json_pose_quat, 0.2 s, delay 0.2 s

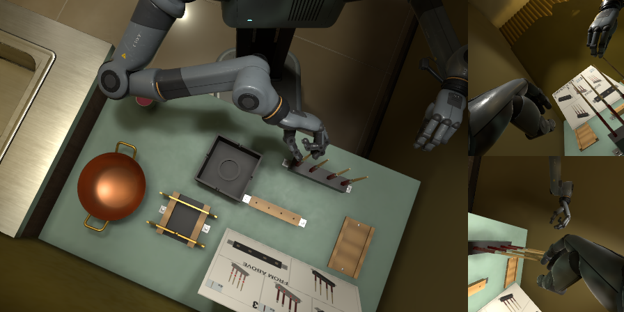R 444 58 277, 74 20 -64, -25 97 1, 21, tips 17 29 123, 25 67 125, 6 65 125, -13 40 66. L 405 354 233, 69 -32 -65, -59 27 -76, 20, tips 17 -28 123, 25 -66 125, 6 -65 125, -13 -40 67. Base. Camera 594 -114 1159, -16 0 -99, 0 100 0
{"right": {"position": [0.444, 0.058, 0.277], "rotation": [0.418, -0.111, 0.900, 0.057], "gripper": 0.021, "thumb": [0.017, 0.029, 0.123], "index": [0.025, 0.067, 0.125], "middle": [0.006, 0.065, 0.125], "ring": [-0.013, 0.040, 0.066]}, "left": {"position": [0.405, 0.354, 0.233], "rotation": [0.227, -0.490, 0.764, -0.354], "gripper": 0.020, "thumb": [0.017, -0.028, 0.123], "index": [0.025, -0.066, 0.125], "middle": [0.006, -0.065, 0.125], "ring": [-0.013, -0.040, 0.067]}, "base": [0.000, 0.000, 0.000]}

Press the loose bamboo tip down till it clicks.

{"right": {"position": [0.444, 0.059, 0.284], "rotation": [0.418, -0.112, 0.900, 0.056], "gripper": 0.020, "thumb": [0.016, 0.029, 0.123], "index": [0.025, 0.066, 0.125], "middle": [0.006, 0.064, 0.124]}, "left": {"gripper": 0.021, "thumb": [0.016, -0.028, 0.123], "ring": [-0.013, -0.040, 0.066]}}
